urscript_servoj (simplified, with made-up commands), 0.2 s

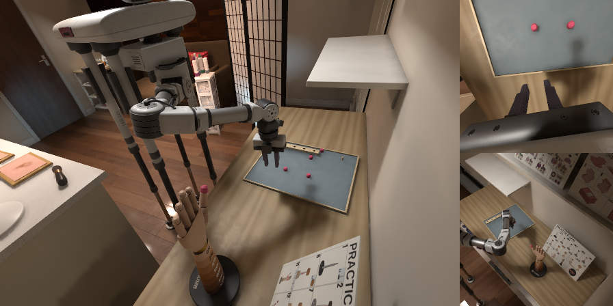R joints 55 96 -99 119 -93 77 -42, 681 28 139, 7 0 -100, 96 27 7, 31. Torso joints 665. Base. Camera 1012 -512 680, -57 56 -60, 76 63 -14
servoj([0.9570, 1.6836, -1.7301, 2.0761, -1.6157, 1.3430, -0.7245])
rq_move(184)
set_torso([0.665])
set_base([0.000, 0.000, 0.0000])

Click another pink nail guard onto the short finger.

servoj([0.8277, 1.6308, -1.7906, 2.0250, -1.6566, 1.3246, -0.6840])
set_base([0.000, 0.000, -0.0003])
